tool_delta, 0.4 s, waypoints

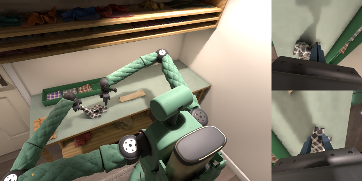R -226 958 876, -9 99 -5, 44 0 -90, 35. L -420 924 785, -2 91 41, -47 -37 80, 2. Base. Camera 1045, 3 68 74, 100 -4 0

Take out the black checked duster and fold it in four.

R476522515500502513500 L500500500500500500498 B500500500
